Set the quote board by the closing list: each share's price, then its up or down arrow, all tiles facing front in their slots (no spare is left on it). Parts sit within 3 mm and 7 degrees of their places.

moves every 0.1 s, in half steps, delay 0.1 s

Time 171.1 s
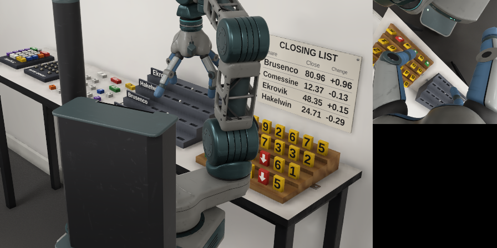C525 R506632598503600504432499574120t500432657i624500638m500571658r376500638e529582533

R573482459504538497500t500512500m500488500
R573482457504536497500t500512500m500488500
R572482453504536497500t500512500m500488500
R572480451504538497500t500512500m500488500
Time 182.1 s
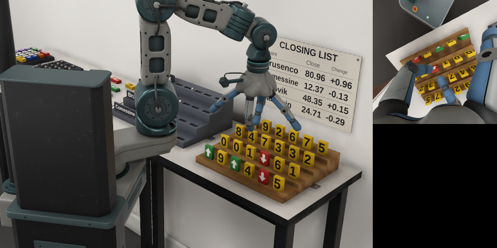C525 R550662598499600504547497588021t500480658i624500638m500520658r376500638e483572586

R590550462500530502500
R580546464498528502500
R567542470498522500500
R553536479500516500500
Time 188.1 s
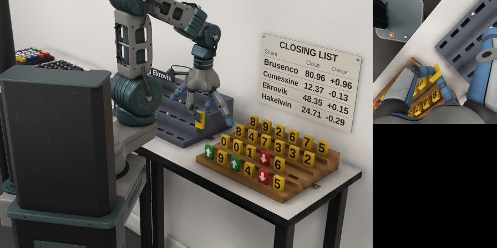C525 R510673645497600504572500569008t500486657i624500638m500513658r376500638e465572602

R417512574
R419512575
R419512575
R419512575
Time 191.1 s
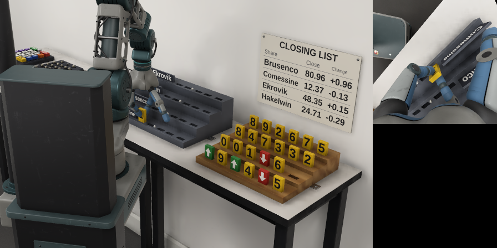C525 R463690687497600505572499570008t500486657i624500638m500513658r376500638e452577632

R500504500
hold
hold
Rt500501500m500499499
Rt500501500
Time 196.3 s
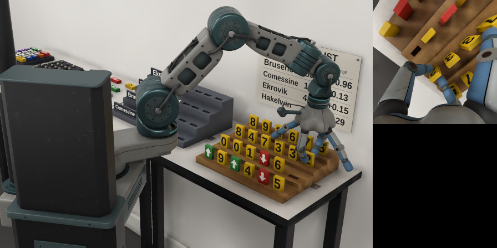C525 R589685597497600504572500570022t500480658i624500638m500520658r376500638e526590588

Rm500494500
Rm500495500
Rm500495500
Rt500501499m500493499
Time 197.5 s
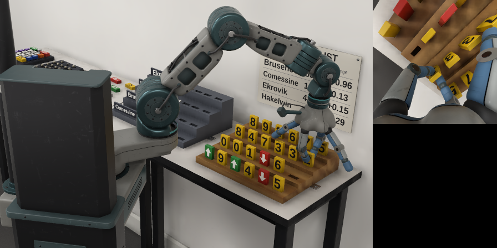C525 R589685597497600504572500570008t500487657i624500638m500513659r376500638e526590588

R500470500
R500448500
R496430503
R478420515
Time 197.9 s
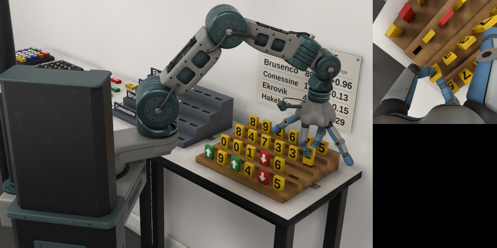C525 R589679597497600504572500570008t500487657i624500638m500514659r376500638e524588587

R457422529
R434446548
R416476560
R409498565
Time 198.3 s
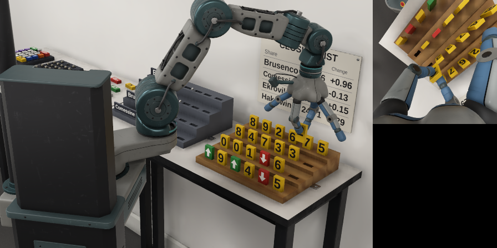C525 R581664603497600504572499570008t500488657i624500638m500514659r376500638e513581590

R407508565
R407514564
R407516564
R407516565
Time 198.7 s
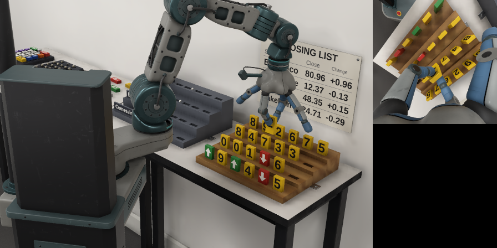C525 R561665617497600504572499570008t500488657i624500638m500514659r376500638e497576596

R407516565
R409516565
R409516565
R407514565
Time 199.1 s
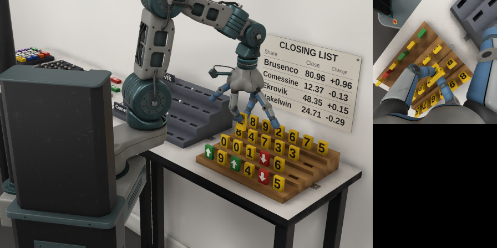C525 R541668631497600504572499570008t500488657i624500638m500514659r376500638e483573601

R407514565500500502500
R407516565
R409516563
R409514565
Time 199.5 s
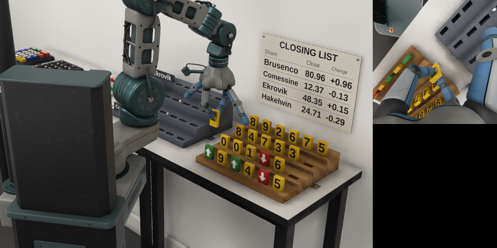C525 R521672645497600504572500569008t500488657i624500638m500514659r376500638e472572605

R407514565
R407516565
R407516564
R409516563
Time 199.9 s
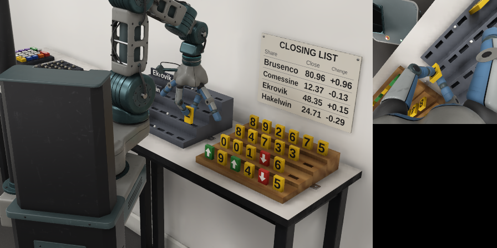C525 R501675658497600504572500569008t500488657i624500638m500514659r376500638e463572609

R409516563
R414516562
R420518557
R436518545
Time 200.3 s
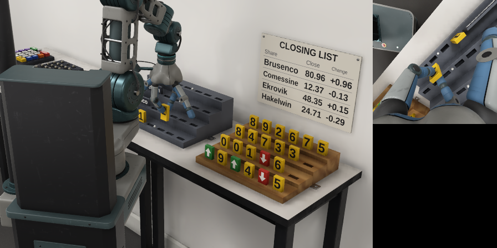C525 R481679672497600503572500569008t500488657i624500638m500514659r376500638e457573616

R455518531
R477520517
R493522505
R498514500
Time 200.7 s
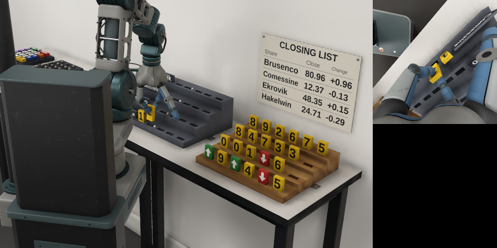C525 R471683679496600504572500569008t500488657i624500638m500514659r376500638e454574623

hold
hold
hold
hold
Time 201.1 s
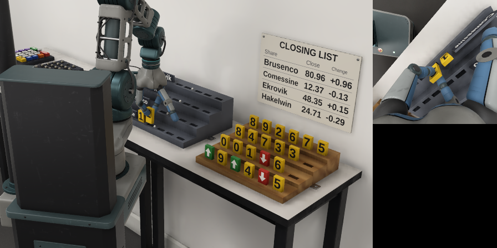C525 R471685679496600504572500570008t500488657i624500638m500514659r376500638e454574624

hold
R500504500504500497500
R500506500505500495500
R500506498507500493500
R500508498507500493500
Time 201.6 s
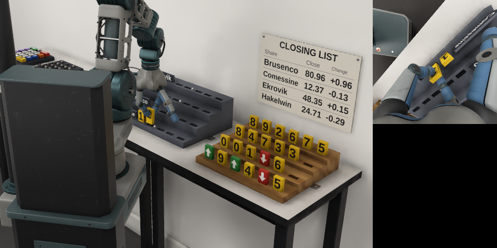C525 R471686679498600506572497569008t500488657i624500638m500514659r376500638e453574623

R500510498
R500514500
R500518500
R500518500
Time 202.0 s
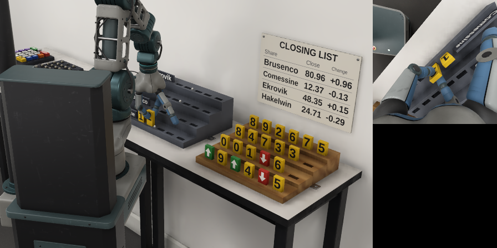C525 R471688679501600509572493569008t500488657i624500638m500514659r376500638e452574623

R500512500
R500504500
hold
hold
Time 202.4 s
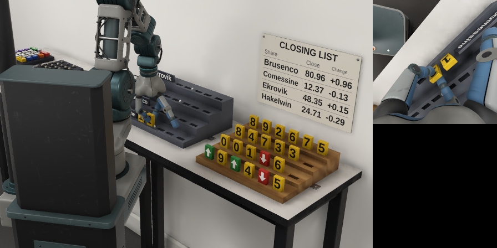C525 R471691679501600509572493569008t500488657i624500638m500514659r376500638e453575625

R500500500t500499500m500499499
R500502500t500499500m500500501
Rt500498500m500502500
Rt500497500m500504500
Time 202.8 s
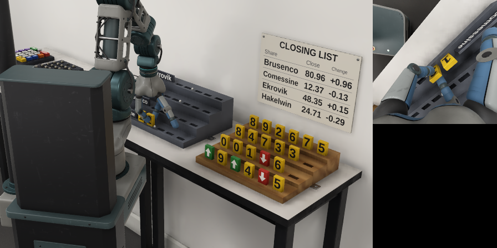C525 R471691679501600509572493569010t500486657i624500638m500515659r376500638e453575625

Rt500493500m500507499
Rt500494500m500505499
Rt500497500m500502499
R500498500m500500499
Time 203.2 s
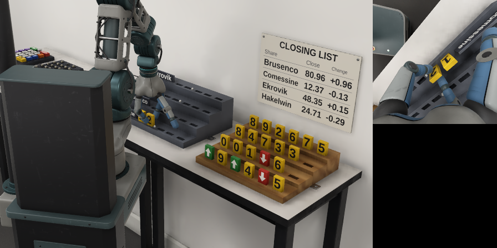C525 R471691679501600509572493569022t500480657i624500638m500521659r376500638e453575625

R500486500
R502468500
R511450494
R524440485
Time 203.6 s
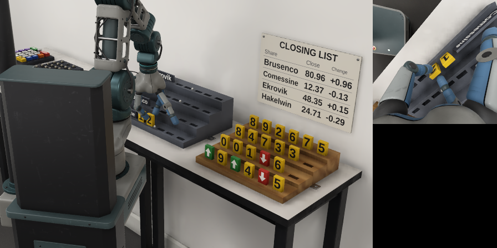C525 R471686679501600509572493569021t500480657i624500638m500520658r376500638e452574623

R549442468498502500500
R572452451
R588472442498500502500
R593490436
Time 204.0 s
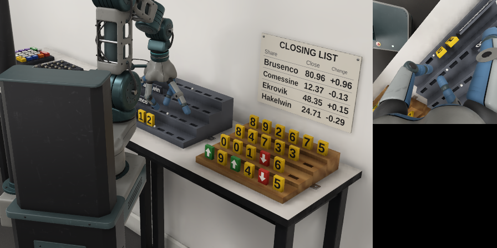C525 R483675671501600509572493569021t500480657i624500638m500520658r376500638e453572612

R593500436496500503500
R596502438
R596502438
R593502436498500500500
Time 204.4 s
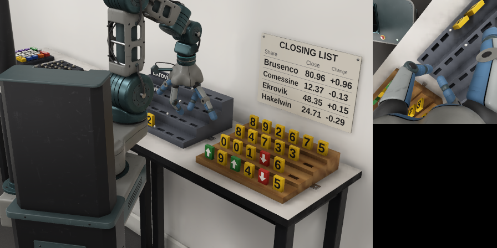C525 R503675658499600507572495569021t500480657i624500638m500520658r376500638e461572607

R593502436
R595502436498500500500
R595502436
R593502436498500500500
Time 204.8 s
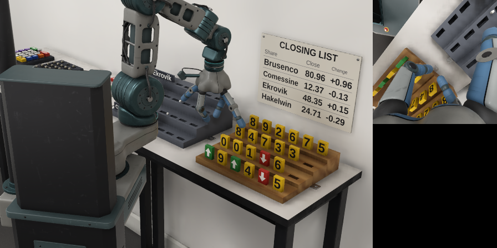C525 R523675644498600506572497570021t500480657i624500638m500520658r376500638e472572605

R594504438
R594504438
R593502436498502500500
R593502436
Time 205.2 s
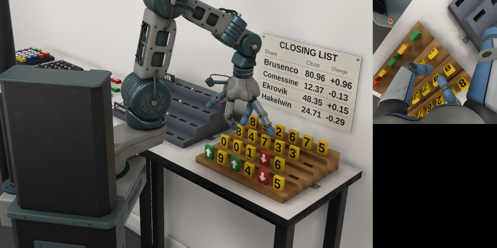C525 R544676631498600506572498570021t500480657i624500638m500520658r376500638e486574602

R596502438498500500500
R593502436
R593504436
R592506439
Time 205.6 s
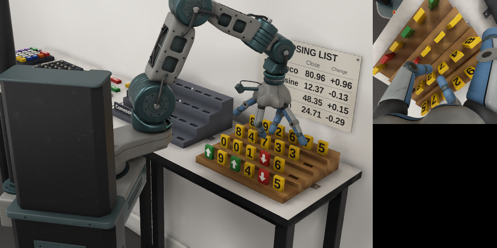C525 R564676617496600505572499570021t500480657i624500638m500520658r376500638e502578598

R579510447498500500500
R561516459
R533526479
R511534494
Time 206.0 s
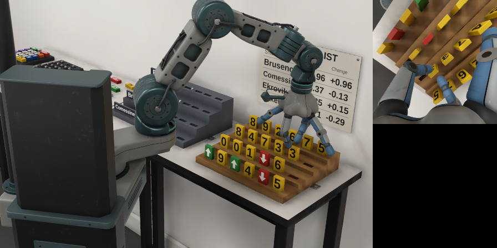C525 R579679607496600504572500570021t500480657i624500638m500520658r376500638e516584593

R500532500
R498522500
R500512500
hold
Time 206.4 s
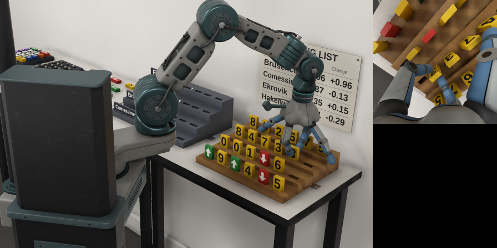C525 R580685606496600504572500570021t500480657i624500638m500520658r376500638e519586593

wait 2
Rt500506500m500494500
hold
Rm500494500
Rm500495500
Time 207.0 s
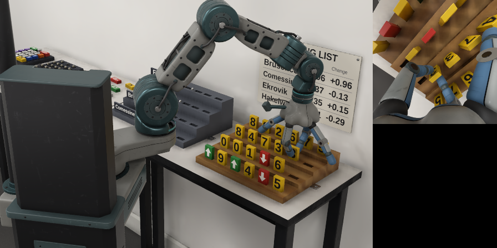C525 R580685607496600504572500570014t500484658i624500638m500517658r376500638e520586593

Rm500496500
Rt500502500m500493499
Rm500492498
Rt500504499m500491497
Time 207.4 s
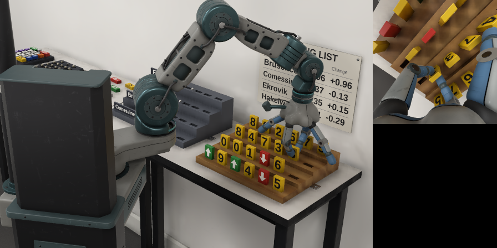C525 R580685607496600504572500570009t500485658i624500638m500513659r376500638e520586593

Rt500505498m500491495
Rt500507497m500493496
Rt500508496m500496497
hold
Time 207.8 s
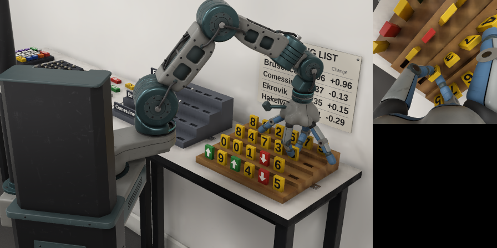C525 R580685607496600504572500570008t500485659i624500638m500512658r376500638e520586593

R498498500
R500484500
R500468500
R498448500
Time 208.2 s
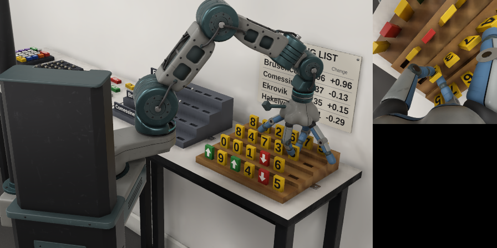C525 R580684607496600504572500570008t500487657i624500638m500514659r376500638e519586593

R496432503
R480422512
R458424527
R433448542
